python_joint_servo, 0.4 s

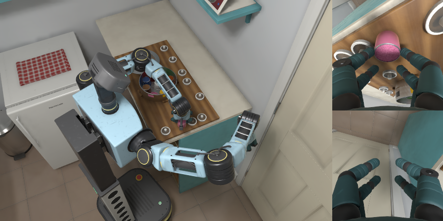R joints -35 122 22 101 -70 64 113, 482 -380 149, 10 0 -99, 0 100 0, 26, tips 19 -21 131, 19 21 131, -19 21 131, -19 -21 131. L joints 91 -2 -105 94 -103 90 -127, 399 -42 65, 23 24 -94, -72 69 0, 41, tips 19 28 131, 19 -29 132, -19 -25 131, -19 25 131. Torso joints 749. Base. Camera -180 -681 1337, 35 47 -81, 77 -64 -4
right.servo_j([-0.616, 2.121, 0.385, 1.767, -1.216, 1.113, 1.979])
right.gripper.move(0.026)
right.move_thumb(0.019, -0.021, 0.131)
right.move_index(0.019, 0.021, 0.131)
right.move_middle(-0.019, 0.021, 0.131)
right.move_ring(-0.019, -0.021, 0.131)
left.servo_j([1.584, -0.028, -1.836, 1.635, -1.791, 1.573, -2.212])
left.gripper.move(0.041)
left.move_thumb(0.019, 0.028, 0.131)
left.move_index(0.019, -0.029, 0.132)
left.move_middle(-0.019, -0.025, 0.131)
left.move_ring(-0.019, 0.025, 0.131)
torso.move(0.749)
base.move(0.000, 0.000, 0.000)

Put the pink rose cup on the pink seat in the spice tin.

right.servo_j([-0.615, 2.121, 0.384, 1.769, -1.217, 1.113, 1.981])
right.move_thumb(0.019, -0.021, 0.130)
right.move_index(0.019, 0.021, 0.130)
right.move_middle(-0.019, 0.021, 0.130)
right.move_ring(-0.019, -0.021, 0.130)
left.servo_j([1.683, 0.069, -1.748, 1.752, -1.709, 1.648, -2.244])
left.gripper.move(0.026)
left.move_thumb(0.019, 0.023, 0.130)
left.move_index(0.019, -0.022, 0.130)
left.move_middle(-0.019, -0.022, 0.130)
left.move_ring(-0.019, 0.021, 0.130)
